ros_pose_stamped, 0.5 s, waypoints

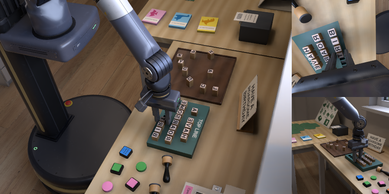R 559 -201 39, 1 1 -100, -100 1 -1, 28. Base. Camera 850 -839 869, -33 62 -72, 92 37 -10
pose: {position: {x: 0.5586, y: -0.2006, z: 0.0388}, orientation: {x: -0.703, y: 0.711, z: -0.002, w: 0.006}}
gripper: {position: 0.0278}
base: {forward: 0.0000, left: 0.0000, turn_left: 0.000}

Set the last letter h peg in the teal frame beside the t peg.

pose: {position: {x: 0.5607, y: -0.1883, z: 0.0745}, orientation: {x: -0.697, y: 0.717, z: -0.001, w: 0.005}}
base: {forward: -0.0001, left: 0.0000, turn_left: 0.000}
